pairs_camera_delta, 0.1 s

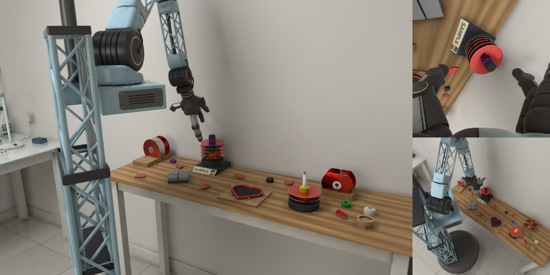R -27 -49 1667, 31 78 54, 6 -58 81, 131, tips 0 -79 176, 30 125 157, 0 75 178, -30 124 157. Camera 1403, -3 -97 -25

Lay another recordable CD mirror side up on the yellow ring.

position x=-39 y=-2 z=+30 rotation rx=-3.1 ry=-10.6 rz=-6.5 grip=+1 thumb thumb_x=+0 thumb_y=-1 thumb_z=+0 index index_x=+0 index_y=+0 index_z=+0 middle middle_x=+0 middle_y=+0 middle_z=+0 ring ring_x=+0 ring_y=+0 ring_z=+0
